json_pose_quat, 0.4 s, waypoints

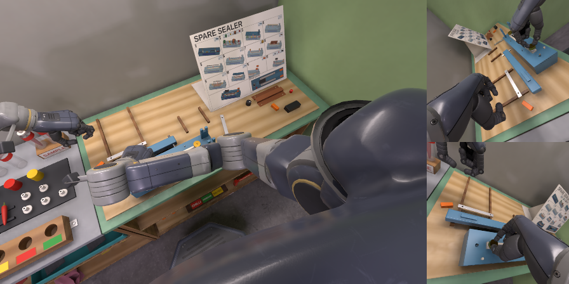R 407 46 110, 1 0 -100, 91 -42 1, 1, tips 15 35 124, 16 58 125, 6 44 75, -10 40 66, -21 39 59. L 579 173 134, -1 0 -100, 0 100 0, 8, tips 17 -30 106, 18 -63 107, 7 -43 74, -10 -40 66, -21 -39 59. Base. Head -30 60. Camera 91 -31 682, 43 -25 -87, -50 -87 0
{"right": {"position": [0.407, 0.046, 0.110], "rotation": [0.004, 0.843, 0.538, 0.005], "gripper": 0.001, "thumb": [0.015, 0.035, 0.124], "index": [0.016, 0.058, 0.125], "middle": [0.006, 0.044, 0.075], "ring": [-0.010, 0.040, 0.066], "little": [-0.021, 0.039, 0.059]}, "left": {"position": [0.579, 0.173, 0.134], "rotation": [0.003, 0.002, -1.000, 0.001], "gripper": 0.008, "thumb": [0.017, -0.030, 0.106], "index": [0.018, -0.063, 0.107], "middle": [0.007, -0.043, 0.074], "ring": [-0.010, -0.040, 0.066], "little": [-0.021, -0.039, 0.059]}, "base": [0.000, 0.000, 0.000], "head": [-0.524, 1.046]}

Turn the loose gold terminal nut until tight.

{"right": {"position": [0.406, 0.046, 0.108], "rotation": [-0.001, 0.846, 0.533, 0.001], "gripper": 0.003, "thumb": [0.015, 0.034, 0.125], "index": [0.016, 0.059, 0.126], "little": [-0.021, 0.039, 0.060]}, "left": {"position": [0.580, 0.173, 0.134], "rotation": [0.003, 0.002, -1.000, 0.000], "thumb": [0.017, -0.030, 0.105]}}
